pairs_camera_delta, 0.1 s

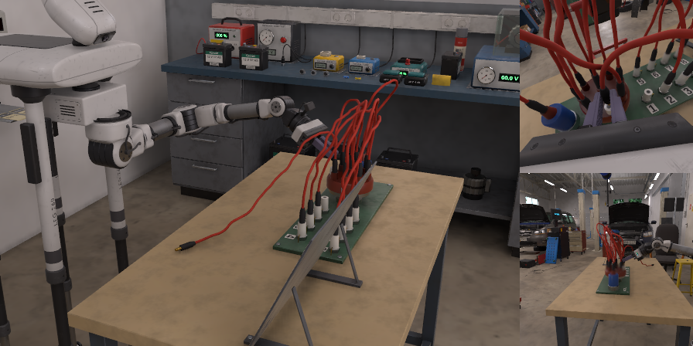R 217 -60 1828, 67 66 -34, -64 27 -72, 14. Base. Camera 1566, 0 -94 -35

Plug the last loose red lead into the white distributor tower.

position x=+1 y=+10 z=+6 rotation rx=-0.1 ry=-0.1 rz=+0.0 grip=-14 | base forward=+0 left=+0 turn_left=+0.0
